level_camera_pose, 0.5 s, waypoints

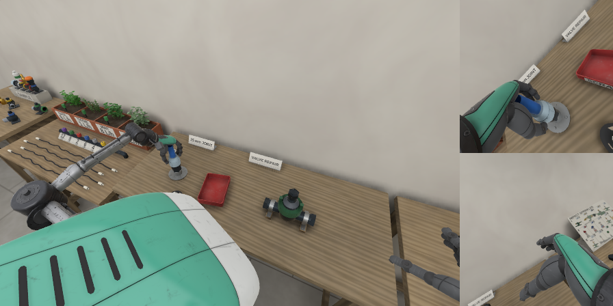R 367 432 175, -19 37 91, 91 -28 31, 96, tips 15 -12 123, 21 106 124, 4 106 125, -13 107 122, -28 104 102. L -277 637 670, -1 100 0, -62 0 -79, 51, tips 15 -13 124, 24 -79 125, 6 -79 125, -10 -40 66, -21 -39 60. Base. Camera 748, -2 68 73, 100 4 0
R592608294481537591591472531096t500500500i500500500m500500500r500500500l500500500 L431659417499600500438500421051t500500500i500500500m500500500r500500500l500500500 B500500500

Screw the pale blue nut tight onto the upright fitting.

L431659417500600500538500408041t500495500i500505500m500504500
